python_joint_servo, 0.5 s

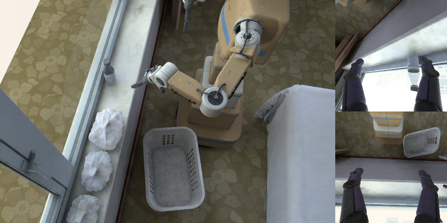R joints 121 -15 -92 88 -81 30 105, 282 35 1161, 0 0 -100, 0 100 0, 126, tips 0 -74 146, 0 74 147. L joints 74 73 -71 105 -60 8 -3, 433 343 1070, 36 -46 -81, 62 77 -16, 126, tips 0 75 146, 0 -74 147. Torso joints 619. Camera 261 1077 2261, 3 -43 -90, -99 -16 4
right.servo_j([2.112, -0.264, -1.600, 1.539, -1.405, 0.521, 1.839])
right.gripper.move(0.126)
right.move_thumb(0.000, -0.074, 0.146)
right.move_index(0.000, 0.074, 0.147)
left.servo_j([1.284, 1.274, -1.242, 1.839, -1.055, 0.145, -0.049])
left.gripper.move(0.126)
left.move_thumb(0.000, 0.075, 0.146)
left.move_index(0.000, -0.074, 0.147)
torso.move(0.619)

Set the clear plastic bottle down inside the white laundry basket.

right.servo_j([2.113, -0.267, -1.603, 1.540, -1.400, 0.521, 1.844])
left.servo_j([1.714, 0.958, -1.711, 1.738, -1.053, -0.020, 0.522])
torso.move(0.621)
